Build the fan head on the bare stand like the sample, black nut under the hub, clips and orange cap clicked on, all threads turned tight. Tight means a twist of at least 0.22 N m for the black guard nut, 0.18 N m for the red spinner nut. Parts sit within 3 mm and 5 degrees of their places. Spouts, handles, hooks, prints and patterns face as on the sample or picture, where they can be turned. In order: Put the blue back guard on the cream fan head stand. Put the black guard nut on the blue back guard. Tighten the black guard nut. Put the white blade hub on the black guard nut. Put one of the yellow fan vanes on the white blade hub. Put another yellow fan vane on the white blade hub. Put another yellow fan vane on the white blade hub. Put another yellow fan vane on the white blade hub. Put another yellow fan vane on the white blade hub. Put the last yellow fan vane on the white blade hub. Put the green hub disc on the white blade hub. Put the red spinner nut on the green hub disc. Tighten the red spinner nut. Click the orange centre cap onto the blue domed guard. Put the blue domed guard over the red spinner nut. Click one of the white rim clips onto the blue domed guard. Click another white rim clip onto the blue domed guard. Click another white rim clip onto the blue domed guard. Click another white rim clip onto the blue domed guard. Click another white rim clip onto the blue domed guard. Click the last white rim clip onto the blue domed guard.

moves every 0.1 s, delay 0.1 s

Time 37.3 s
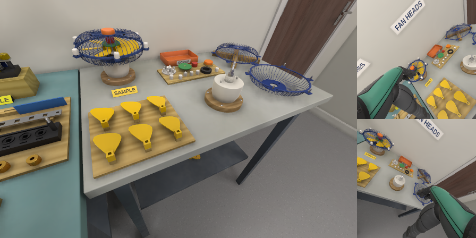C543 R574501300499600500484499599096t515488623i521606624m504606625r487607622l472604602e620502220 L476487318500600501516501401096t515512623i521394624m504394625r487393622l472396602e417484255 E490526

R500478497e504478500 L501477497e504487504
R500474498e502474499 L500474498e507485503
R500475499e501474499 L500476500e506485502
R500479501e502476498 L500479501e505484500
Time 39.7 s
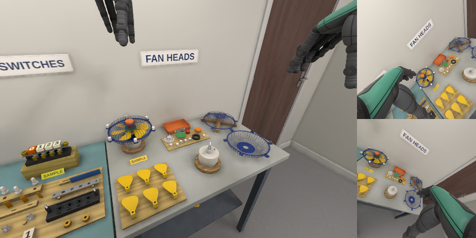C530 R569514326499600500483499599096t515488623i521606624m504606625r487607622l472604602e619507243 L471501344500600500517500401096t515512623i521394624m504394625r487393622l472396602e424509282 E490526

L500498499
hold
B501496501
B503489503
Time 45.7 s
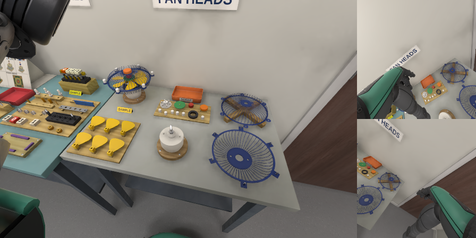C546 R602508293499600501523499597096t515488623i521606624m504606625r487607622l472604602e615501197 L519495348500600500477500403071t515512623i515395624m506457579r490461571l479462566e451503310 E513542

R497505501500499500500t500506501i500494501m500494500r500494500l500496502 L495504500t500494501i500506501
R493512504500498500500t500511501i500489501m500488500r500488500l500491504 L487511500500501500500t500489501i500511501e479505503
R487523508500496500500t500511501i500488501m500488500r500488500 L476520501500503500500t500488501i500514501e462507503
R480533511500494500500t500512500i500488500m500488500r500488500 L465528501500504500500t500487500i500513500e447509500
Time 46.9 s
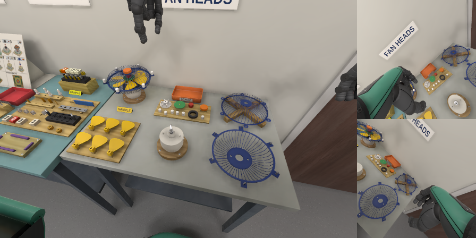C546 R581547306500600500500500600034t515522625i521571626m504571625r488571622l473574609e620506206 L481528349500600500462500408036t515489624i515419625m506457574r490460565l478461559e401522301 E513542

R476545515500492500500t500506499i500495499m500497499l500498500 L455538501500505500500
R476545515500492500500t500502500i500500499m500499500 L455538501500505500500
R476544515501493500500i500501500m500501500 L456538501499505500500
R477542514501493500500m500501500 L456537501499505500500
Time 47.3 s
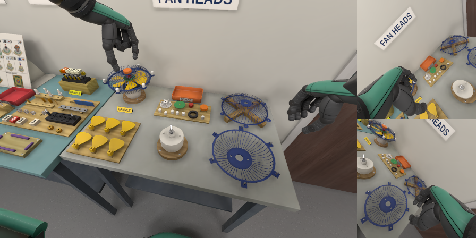C546 R571567313500600499488501599027t515526624i521567625m504568625r488570622l473572609e617498219 L461545350500600501455501411040t515491624i515415625m506457574r490460566l478461560e385531285 E513542

R482535511500494501500 L456537501500505500500
R487525508500495501500 L456538500500505500500
R492514505 L456538500500505500500
R497505502501499500500 L456537500500505500500
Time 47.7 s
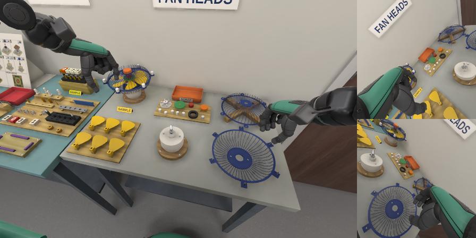C546 R562584318500600499478501598030t515525624i521569625m504569625r488570622l473572609e614496235 L439563350500600500447500415040t515491624i515415625m506457574r490460566l478461560e375531263 E513542

L457536501500505500500
L459535501500505500500
L465530501500504501500
L474522500500503501500
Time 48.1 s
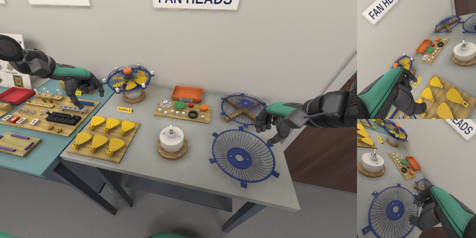C546 R562584319500600500478500598030t515525624i521569625m504569625r488570622l473572609e614497236 L421579351500600500441500419040t515491624i515415625m506457574r490460566l478461560e373529255 E513542

L485513500500502500500
hold
hold
hold
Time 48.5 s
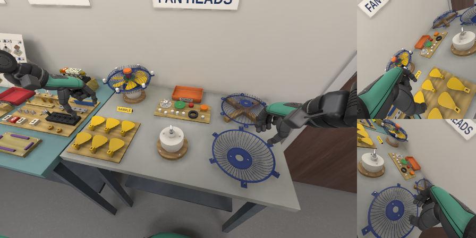C546 R562584319500600500478500598030t515525624i521569625m504569625r488570622l473572609e614497235 L415584351500600500439500421040t515491624i515415625m506457574r490460566l478461560e373529254 E513542

hold
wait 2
L501499500
hold
hold
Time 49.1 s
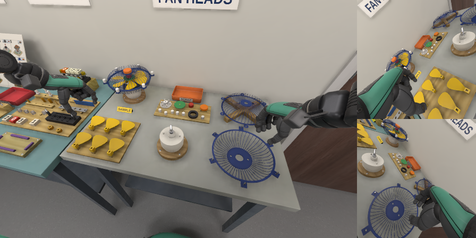C546 R562584319500600500478500598030t515525624i521569625m504569625r488570622l473572609e614497235 L416584351500600500439500421040t515491624i515415625m506457574r490460566l478461560e373529254 E513542

R501500501500501500500
R503500506497506500500
R506502512494512500500
R510509521489521501500e491502528
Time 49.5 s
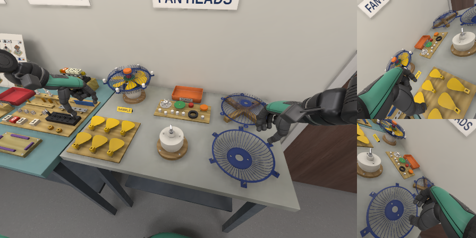C546 R563584321499600497484503599030t515525624i521569625m504569625r488570622l473572609e613496237 L416584351500600500439500421040t515491624i515415625m506457574r490460566l478461560e373529255 E513542

R514518528485529503500e493516538
R518526532483534506500e489519542
R520529534484535508500
R518530531486533509500
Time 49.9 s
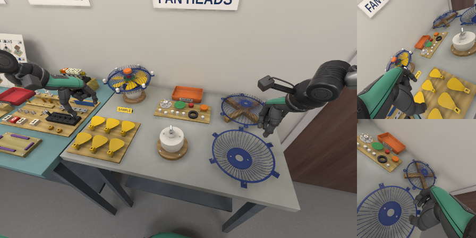C546 R569595334483595475532530590030t515525624i521569625m504569625r488570622l473572609e607502256 L416584351500600500439500421040t515491624i515415625m506457574r490460566l478461560e373529254 E513542

R516528526489529509500
R512524518493521507500
R508518511497513504500
R504509505499506501500
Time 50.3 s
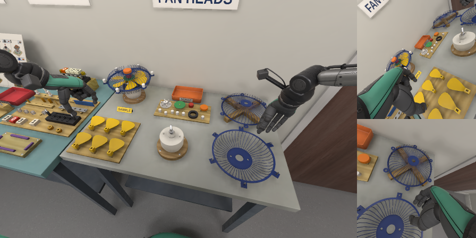C546 R574604341464589471553545572030t515525624i521569625m504569625r488570622l473572609e604510265 L416584351500600500439500421040t515491624i515415625m506457574r490460566l478461560e373529254 E513542

hold
hold
hold
R500507500500500501500
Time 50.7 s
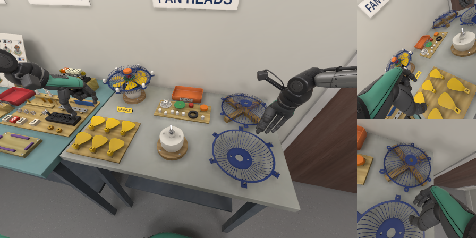C546 R574606342463588472556545570030t515525624i521569625m504569625r488570622l473572609e603512267 L416584351500600500439500421040t515491624i515415625m506457574r490460566l478461560e373529254 E513542

R499515500
R498521500
R499522500
R500517499
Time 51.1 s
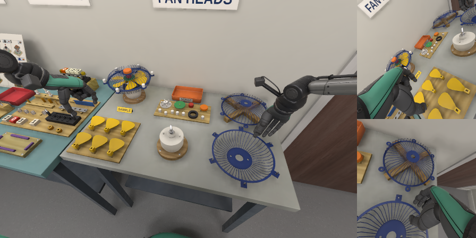C546 R573614342462588472555546569030t515525624i521569625m504569625r488570622l473572609e602516269 L416584351500600500439500421040t515491624i515415625m506457574r490460566l478461560e373529254 E513542

R500511498
R500505499
hold
hold
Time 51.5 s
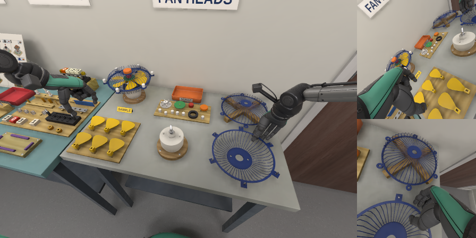C546 R573617342462588472555546569030t515525624i521569625m504569625r488570622l473572609e602517270 L416584351500600500439500421040t515491624i515415625m506457574r490460566l478461560e373529254 E513542

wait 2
Rt500505500i500495500m500496500r500495500l500495500
hold
Rt500505500i500495500m500496500r500495500l500495500
Rt500505500i500495500m500496500r500495500l500495500
Rt500504500i500495500m500496500r500495500l500495500
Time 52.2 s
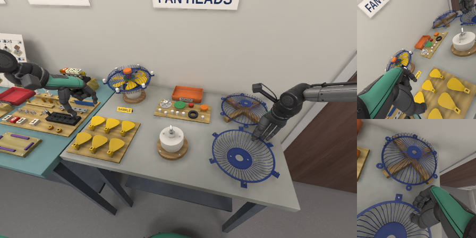C546 R573617342462588472555546569018t515531625i521563626m504564625r488564622l472566609e602517270 L416584351500600500439500421040t515491624i515415625m506457574r490460566l478461560e373529254 E513542

Rt500505500i500494500m500496500r500494500l500495500
Rt500505500i500494500m500496500r500494500l500495500
Rt500505500i500494500m500496500r500494500l500495500
Rt500505500i500494500m500495500r500494500l500495500
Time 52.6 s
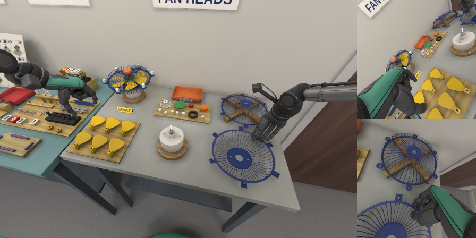C546 R573617342462588472555546569006t515537625i521556626m504559625r488556622l472559609e602517270 L416584351500600500439500421040t515491624i515415625m506457574r490460566l478461560e373529254 E513542

Rt500505500i500497500m500495500r500495500l500495500
Rt500505500i500500499m500495500l500495500
Rt500500499m500495500
Rt500510496i499493497m500499499r500496500l500496500
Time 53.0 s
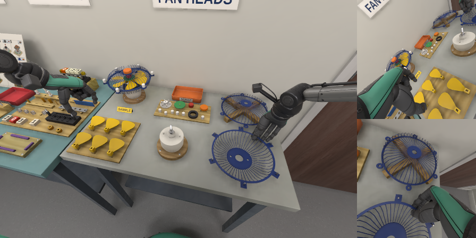C546 R573617342462588472555546569000t515540625i521555626m504554625r488551622l472554609e602517270 L416584351500600500439500421040t515491624i515415625m506457574r490460566l478461560e373529254 E513542

Rt503528487i499482494m500495497
Rt506543474i498474488m501491494
Rt507545469i496472484m501489493
Ri494472484r501495497
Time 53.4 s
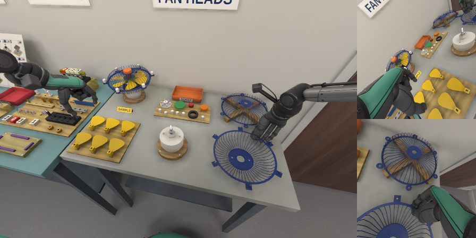C546 R573617342462588472555546569000t516543624i522553626m505553624r487549623l472550609e602517270 L416584351500600500439500421040t515491624i515415625m506457574r490460566l478461560e373529254 E513542

Rt506544470
R500499500500500501500r501494497
Rm500489494r501494497
hold
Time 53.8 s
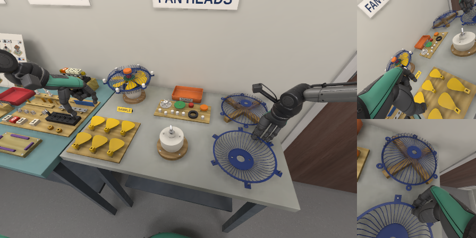C546 R573617342462588472555546570000t516543624i522553626m504552624r487547621l472550609e602517270 L416584351500600500439500421040t515491624i515415625m506457574r490460566l478461560e373529254 E513542

R500496500500500500500r501497498
R500489500
R499480501
R497473501m502490495r502495497
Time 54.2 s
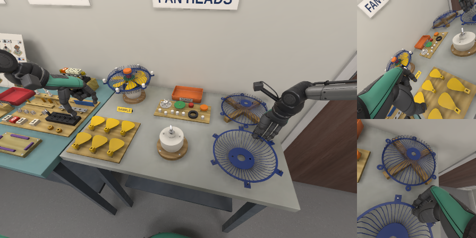C546 R573614342462588473555545570000t515543624i522553626m503552624r487547621l472550609e602516269 L416584351500600500439500421040t515491624i515415625m506457574r490460566l478461560e373529254 E513542

R490468502
R480465503
R471465506e495492501
R466468507500500500500e498504504
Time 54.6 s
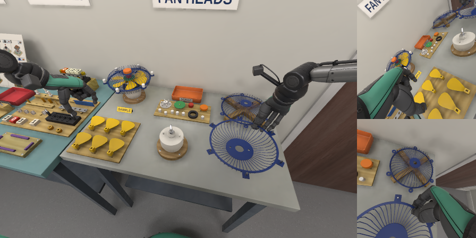C546 R567600344462588473555545570000t516543624i522553626m506553624r488547621l472550609e601510267 L416584351500600500439500421040t515491624i515415625m506457574r490460566l478461560e373529254 E513542

R463472508e498513508
R464476507501500501500e499517508
R477485503e501513504
hold
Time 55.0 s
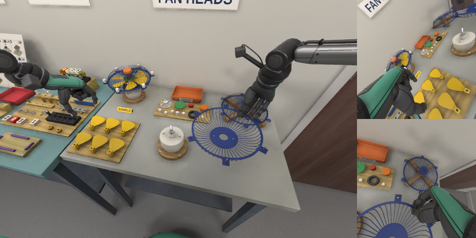C546 R552589346462589474556544570000t516543624i522553626m506553624r488547621l472550609e600513270 L416584351500600500439500421040t515491624i515415625m506457574r490460566l478461560e373529254 E513542

Rm499489494r500496498
hold
R500500500499500501500
Rt507544470i497471483
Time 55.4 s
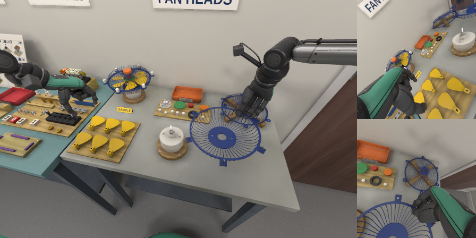C546 R552588347462589474555545570000t515543624i522553626m503552624r487547621l472550609e601515270 L416584351500600500439500421040t515491624i515415625m506457574r490460566l478461560e373529255 E513542

hold
R501499500
R504497499
R510495499500501501500
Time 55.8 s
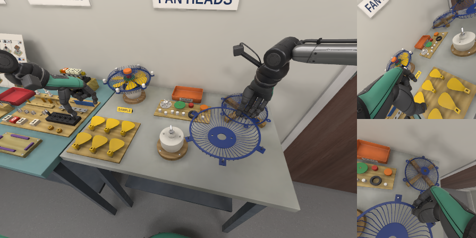C546 R552588347461588474555545570000t515543624i521553626m503552624r487547621l472550609e601515270 L416584351500600500439500421040t515491624i515415625m506457574r490460566l478461560e373529254 E513542

R517493498500502500500
R524490496499503500500e509493488
R530486494499504500500e511490484
R536483492500505500500e515491479
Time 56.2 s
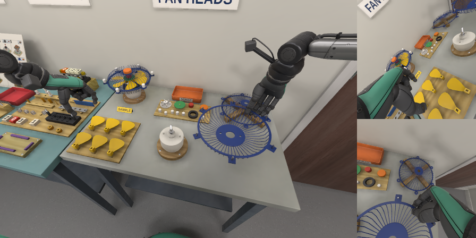C546 R560585345460588475558545568000t515543624i521553626m503552624r487547620l472550609e603513267 L416584351500600500439500421040t515491624i515415625m506457574r490460566l478461560e373529254 E513542

R542480489500506500500e517490474
R547479484499507501500e517489471
R548479480499508501500e517489466
R547478477500508500500e516491465
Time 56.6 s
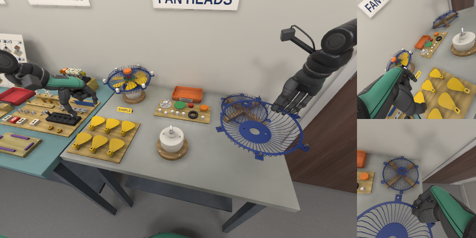C546 R579577340458588479564545562000t515543624i521553626m503552624r487547620l472550609e610509256 L416584351500600500439500421040t515491624i515415625m506457574r490460566l478461560e373529254 E513542

R545480474500508500500e515493463
R542481471499508500500e513495463
R540484469499508500500i497470483r501497499e512499463
R538487468499509500500e511502462
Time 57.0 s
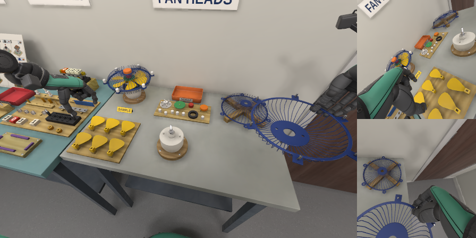C546 R598568328456588485571545554000t515543624i521553626m503552624r487547620l472550609e617506239 L416584351500600500439500421040t515491624i515415625m506457574r490460566l478461560e373529254 E513542

R536489467499509500500e510506462
R532493467499508500500e508509464
R527497468499507499500e507513466
R523500470499507499500e506516469
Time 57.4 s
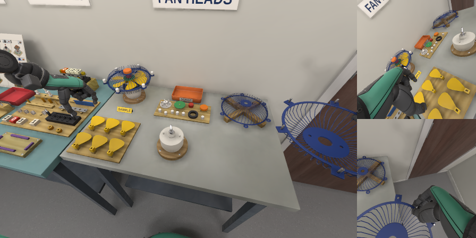C546 R613565314454588491578545544000t515543624i521553626m503552624r488547621l472550609e621508223 L416584351500600500439500421040t515491624i515415625m506457574r490460566l478461560e373529254 E513542

R519503473499507500500e506521473
R515505477499506500500e505524478
R510507481499505500500e504526483
R505508486499503500500e503527488
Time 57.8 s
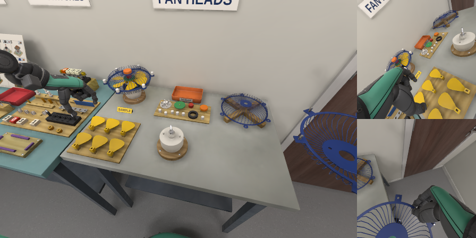C546 R620567303454589496582544537000t515543624i521553626m503552624r488547621l472550609e624519211 L416584351500600500439500421040t515491624i515415625m506457574r490460566l478461560e373529255 E513542

R501506491e502524493
R499505495e501518497
R498503497t506544470i497469482m502490495e500504497 Le500501500
R498504497
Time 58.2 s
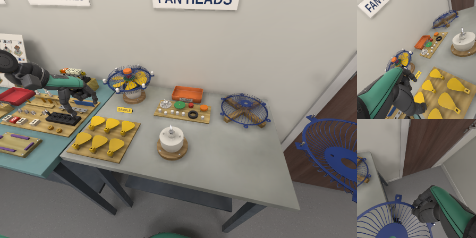C546 R621570300454589496582544535000t515543624i521553626m503552624r488547621l472550609e625529208 L416584351500600500439500421040t515491624i515415625m506457574r490460566l478461560e373529254 E513542

R497503497500500500500e498485494
R496504497e499496496
R495503498e500502498
R496503500e499491499
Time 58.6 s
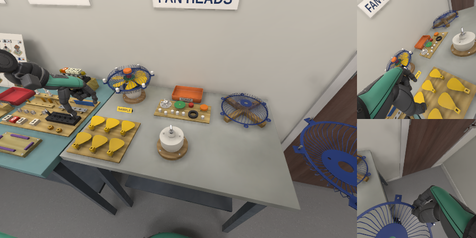C546 R619571299454589496583544535000t515543624i521553626m505552624r488547621l472550609e625526206 L416584351500600500439500421040t515491624i515415625m506457574r490460566l478461560e373529254 E513542

R493503501500499500500e499488499
R489505502500497500500e501508504
R486504504500497501500e504530505
R485504505500497501500e503537510 Le500500500
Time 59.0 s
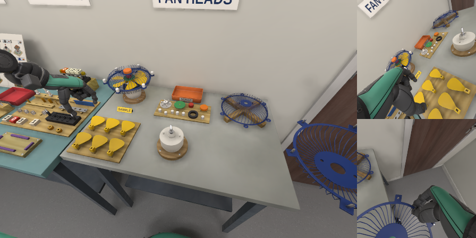C546 R615573299455589495582543538000t515543624i521553626m505552624r488547621l472550609e625524206 L416583351500600500439500421040t515491624i515415625m506457574r490460566l478461560e373529254 E513542

R485501506500496500500e502530510
R483502506500495500500
R484502506500496501500
R485500507500496501500e499515513
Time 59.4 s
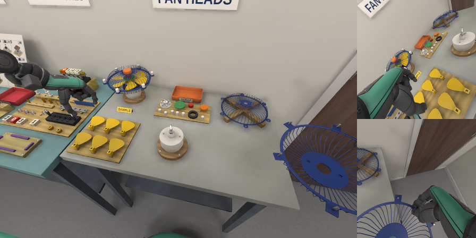C546 R609575302455589493580543542000t515543624i521553626m505552624r488547621l472550609e625538211 L416584351500600500439500421040t515491624i515415625m506457574r490460566l478461560e373530255 E513542

R486499506500496501500e499510512
R488498505500497500500e500506509
R490499504500498500500e500505508
R493498503500498501500
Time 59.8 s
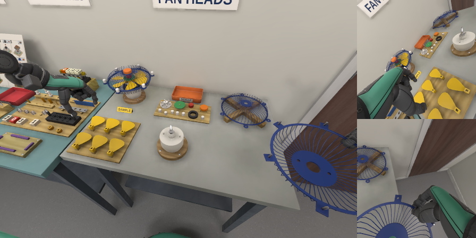C546 R603575305456589491577543547000t515543624i521553626m505552624r488547621l472550609e625544217 L416584351500600500439500421040t515491624i515415625m506457574r490460566l478461560e373530254 E513542

R496498502
R498499501
hold
hold
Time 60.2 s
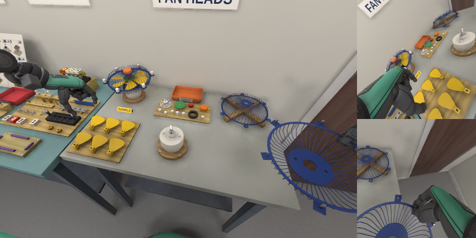C546 R601575305455589490577544547000t515543624i521553626m505552624r488547621l472550609e625545218 L416584351500600500439500421040t515491624i515415625m506457574r490460566l478461560e373530254 E513542

hold
R493497504500499500500
R483495509500498500500
R472495515499497500500
R463497520499496501500e491516539
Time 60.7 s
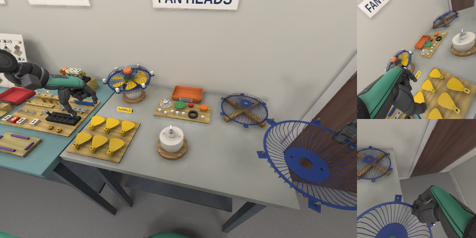C546 R598574307456589490576543549000t515543624i521552626m505552624r488547621l472550609e624548222 L416584351500600500439500421040t515491624i515415625m506457574r490460566l478461560e373530254 E513542

R458499523499495501500e491505539
R456500523500495500500e489500539
R455500523500495500500e487498539
R456501524500495501500e486495538
